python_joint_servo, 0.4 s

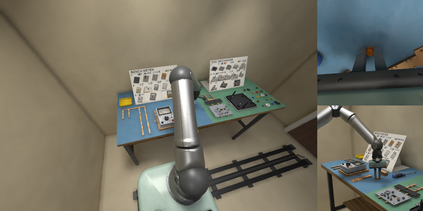R joints 6 54 -35 93 40 46 62, 530 -279 15, 0 0 -100, -87 50 0, 15. Torso joints 518. Base. Head -14 48. Camera 9 131 727, 64 -16 -75, -24 -97 0
arm.servo_j([0.104, 0.941, -0.606, 1.622, 0.695, 0.807, 1.075])
arm.gripper.move(0.015)
torso.move(0.518)
base.move(0.000, 0.000, 0.000)
head.move(-0.245, 0.845)

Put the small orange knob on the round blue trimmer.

arm.servo_j([0.097, 0.922, -0.617, 1.624, 0.684, 0.823, 1.082])
arm.gripper.move(0.000)
